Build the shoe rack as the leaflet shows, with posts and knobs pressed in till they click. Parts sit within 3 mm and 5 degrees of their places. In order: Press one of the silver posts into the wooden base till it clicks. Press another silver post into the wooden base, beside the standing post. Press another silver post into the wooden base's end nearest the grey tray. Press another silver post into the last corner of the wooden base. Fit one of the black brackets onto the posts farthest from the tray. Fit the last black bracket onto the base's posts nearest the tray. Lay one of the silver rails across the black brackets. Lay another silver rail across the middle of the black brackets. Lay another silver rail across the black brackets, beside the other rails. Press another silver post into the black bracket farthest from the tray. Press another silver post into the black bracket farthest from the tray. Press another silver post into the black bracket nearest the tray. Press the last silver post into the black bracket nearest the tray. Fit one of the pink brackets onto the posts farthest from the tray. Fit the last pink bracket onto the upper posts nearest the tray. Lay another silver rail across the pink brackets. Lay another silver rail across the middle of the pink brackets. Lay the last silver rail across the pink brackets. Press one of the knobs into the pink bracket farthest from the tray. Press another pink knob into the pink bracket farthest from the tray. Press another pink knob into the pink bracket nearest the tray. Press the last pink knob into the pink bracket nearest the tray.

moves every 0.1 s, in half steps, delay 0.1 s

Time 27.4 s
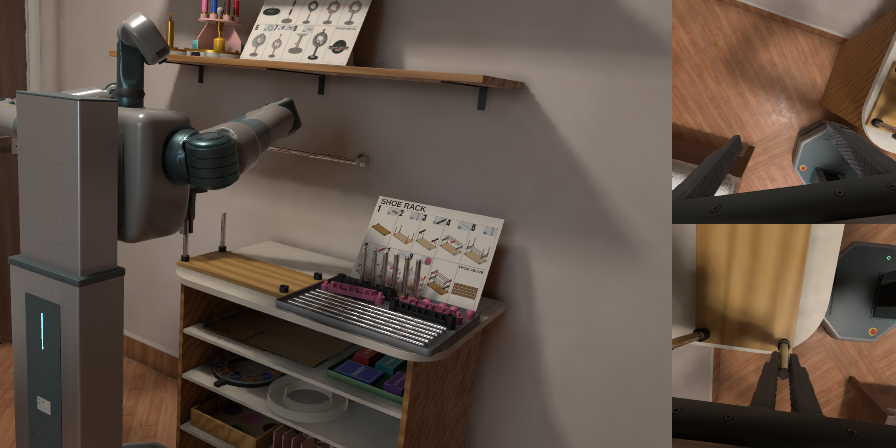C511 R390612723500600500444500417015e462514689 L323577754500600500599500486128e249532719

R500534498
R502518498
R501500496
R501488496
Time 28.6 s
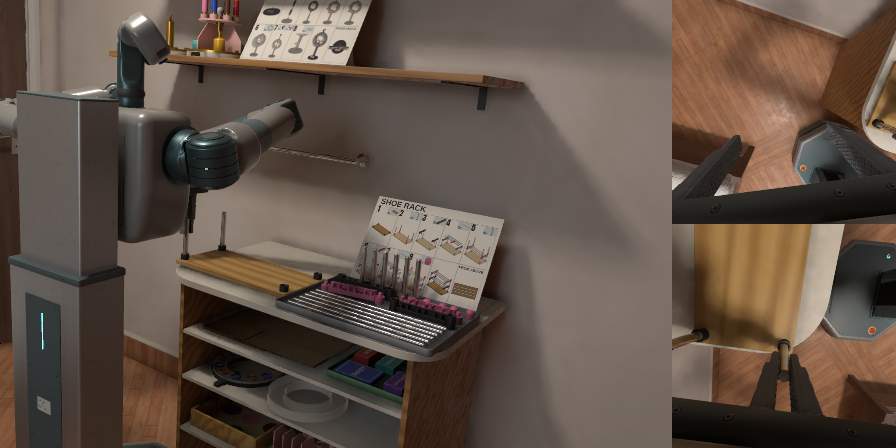C511 R390612723499600500444499417015e463514689 L323577754500600500599500486128e249532719

R500502498
R500512498500500498521
R500514498
hold
hold
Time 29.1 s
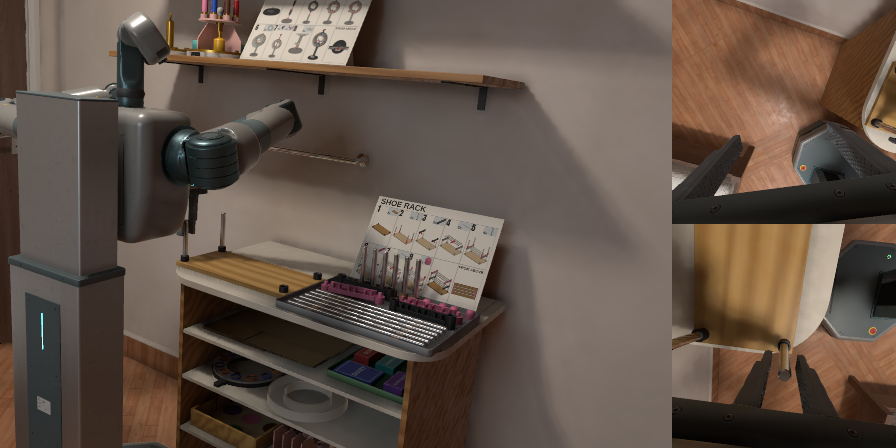C511 R390613723500600500444499417036e462515689 L323577754500600500599500486128e249532719

R502494498
R502464498
R501432496
R507412495
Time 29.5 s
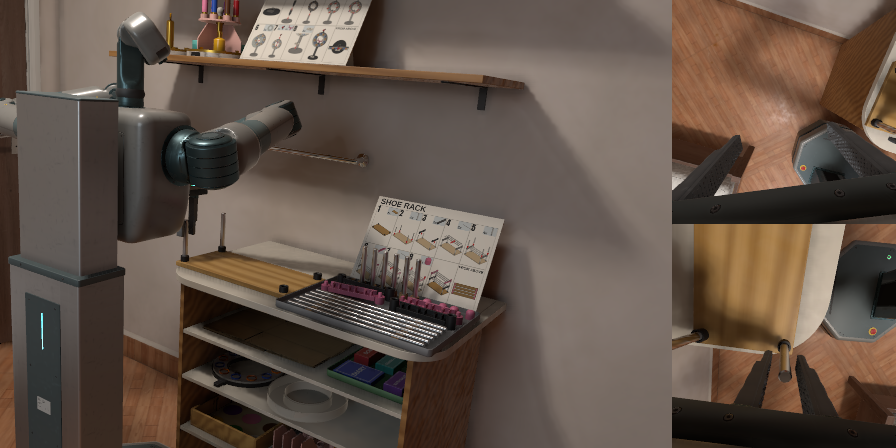C511 R390613723500600499444499417036e462515689 L323577754500600500599500486128e249532719

R517414493
R533436493
R553464490500500500504
R582486483e566484472
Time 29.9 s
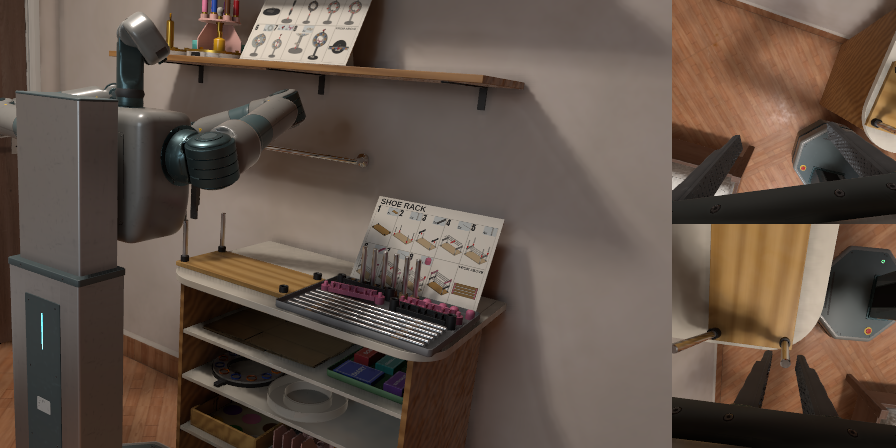C511 R392599723500600500444500417036e465507686 L323577754500600500599500486128e249532719

R612498479
R632500476
R640502475
R641502472
